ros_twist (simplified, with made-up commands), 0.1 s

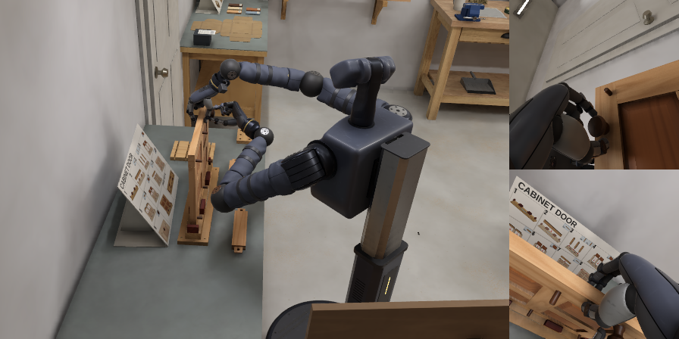R 606 193 360, 0 1 -100, 68 73 0, 18, tips 15 29 124, 24 62 125, 7 61 125, -10 43 56, -22 41 51. L 632 111 346, 68 73 3, -67 64 -38, 23, tips 15 -20 124, 15 -72 125, 6 -44 64, -10 -41 57, -22 -41 52. Base. Camera -714 1173 1268, 59 -57 -56, -67 -74 5

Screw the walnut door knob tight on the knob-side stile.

right_twist: {linear: {x: 0.000, y: 0.000, z: 0.000}, angular: {x: 0.00, y: 0.00, z: 0.00}}
right_gripper: {position: 0.003}
right_thumb: {thumb_x: 0.000, thumb_y: 0.000, thumb_z: 0.000}
right_index: {index_x: 0.000, index_y: 0.000, index_z: 0.000}
right_middle: {middle_x: 0.000, middle_y: 0.000, middle_z: 0.000}
right_ring: {ring_x: 0.000, ring_y: 0.000, ring_z: 0.000}
right_little: {little_x: 0.000, little_y: 0.000, little_z: 0.000}
left_twist: {linear: {x: -0.009, y: -0.002, z: -0.002}, angular: {x: -1.39, y: -1.46, z: -0.05}}
left_gripper: {position: 0.024}
left_thumb: {thumb_x: 0.000, thumb_y: 0.000, thumb_z: 0.000}
left_index: {index_x: 0.000, index_y: 0.000, index_z: 0.000}
left_middle: {middle_x: 0.000, middle_y: 0.000, middle_z: 0.000}
left_ring: {ring_x: 0.000, ring_y: 0.000, ring_z: 0.000}
left_little: {little_x: 0.000, little_y: 0.000, little_z: 0.000}
cmd_vel: {linear: {x: 0.000, y: 0.000}, angular: {z: 0.00}}
